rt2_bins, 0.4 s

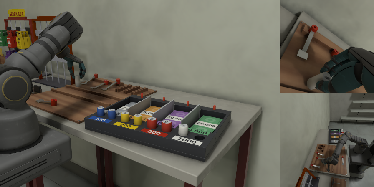R 509 284 57, 0 0 -100, 91 -41 0, 16, tips 12 28 105, 19 55 106, 2 57 107. Base. Camera -234 -670 324, 76 59 -29, 61 -79 -1

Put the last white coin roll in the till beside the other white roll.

0 110 65 149 128 128 130 251 128 128 128 128 128 128 128 128 128 128 128 128
